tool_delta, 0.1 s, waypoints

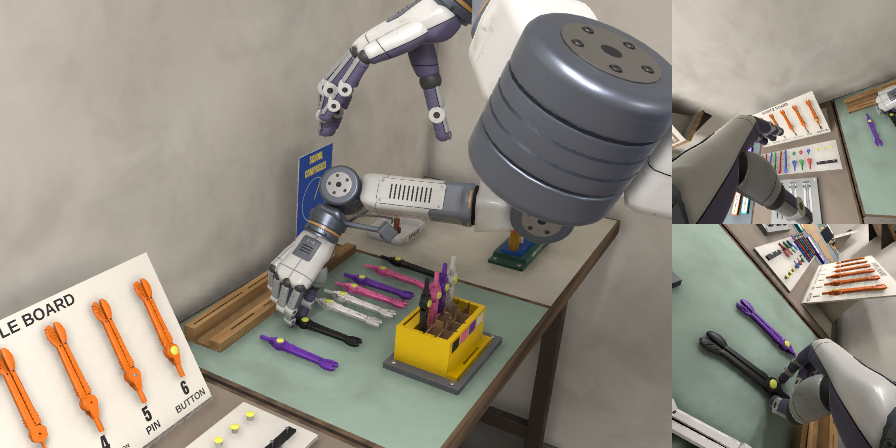R -42 628 1088, -15 99 9, -52 0 -85, 9, tips 15 30 125, 16 64 125, 6 43 74, -10 40 66, -21 39 60. L 61 211 769, 0 100 0, 98 0 -18, 96, tips 15 12 123, 21 -106 124, 4 -106 125, -13 -107 122, -28 -104 102. Base. Camera 643, 1 39 92, 100 -4 0

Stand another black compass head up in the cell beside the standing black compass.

R501500502500500500495t500506500i500497501m500500500r500499499l500500500 L500500500 B500500500
